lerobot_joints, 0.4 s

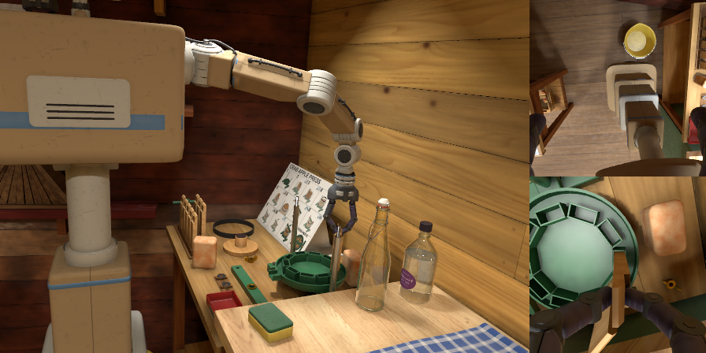R joints 107 117 -139 64 -57 7 151, -9 -705 1004, -1 1 -100, -32 -95 -1, 4, tips 0 -10 145, 0 10 145. L joints 156 -10 -147 69 -53 84 -109, 390 123 1493, 0 0 -100, 0 -100 0, 126, tips 0 75 146, 0 -74 147. Torso joints 757. Base. Camera -1060 -61 1476, 91 -34 -25, -33 -94 6
{"right_j1.pos": 106.9, "right_j2.pos": 116.7, "right_j3.pos": -139.1, "right_j4.pos": 63.8, "right_j5.pos": -56.6, "right_j6.pos": 7.2, "right_j7.pos": 151.5, "right_grip.pos": 3, "right_thumb_x.pos": 0.0, "right_thumb_y.pos": -9.9, "right_thumb_z.pos": 145.2, "right_index_x.pos": 0.0, "right_index_y.pos": 10.3, "right_index_z.pos": 144.6, "left_j1.pos": 156.2, "left_j2.pos": -9.9, "left_j3.pos": -146.8, "left_j4.pos": 68.6, "left_j5.pos": -53.5, "left_j6.pos": 83.7, "left_j7.pos": -109.1, "left_grip.pos": 100, "left_thumb_x.pos": 0.0, "left_thumb_y.pos": 74.6, "left_thumb_z.pos": 146.0, "left_index_x.pos": 0.0, "left_index_y.pos": -74.1, "left_index_z.pos": 146.5, "t1.pos": 757.1, "forward.pos": 0.0, "left.pos": 0.0, "turn_left.pos": 0.0}

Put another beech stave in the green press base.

{"right_j1.pos": 109.2, "right_j2.pos": 116.1, "right_j3.pos": -142.4, "right_j4.pos": 62.1, "right_j5.pos": -55.5, "right_j6.pos": 7.8, "right_j7.pos": 151.2, "right_grip.pos": 0, "right_thumb_x.pos": 0.0, "right_thumb_y.pos": 9.8, "right_thumb_z.pos": 134.9, "right_index_x.pos": 0.0, "right_index_y.pos": -16.7, "right_index_z.pos": 129.6, "left_j1.pos": 156.2, "left_j2.pos": -10.0, "left_j3.pos": -146.8, "left_j4.pos": 68.5, "left_j5.pos": -53.4, "left_j6.pos": 83.8, "left_j7.pos": -109.1, "left_grip.pos": 100, "left_thumb_x.pos": 0.0, "left_thumb_y.pos": 74.6, "left_thumb_z.pos": 146.0, "left_index_x.pos": 0.0, "left_index_y.pos": -74.1, "left_index_z.pos": 146.5, "t1.pos": 757.2, "forward.pos": 0.0, "left.pos": -0.1, "turn_left.pos": 0.0}
